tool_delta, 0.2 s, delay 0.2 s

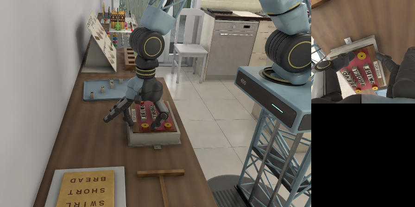R -9 473 709, 1 100 -1, -97 2 25, 58, tips 0 -36 170, 30 123 159, 0 46 176, -30 125 157. Base. Camera 545, 3 48 87, 100 -7 0

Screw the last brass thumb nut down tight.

R499498507498500500517t500482503i500502498m500500500r500500500 B500500500
